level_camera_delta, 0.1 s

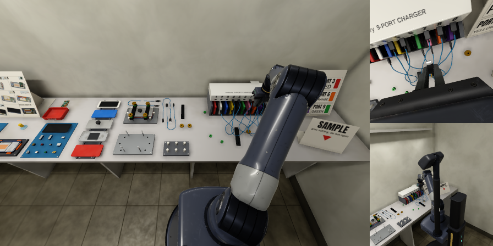R 422 594 602, 0 99 14, 100 0 3, 15. Base. Head 0 52. Camera 1541, 0 79 61, 100 0 0

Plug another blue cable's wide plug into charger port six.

R506513524498502500485 B500500500 E499499
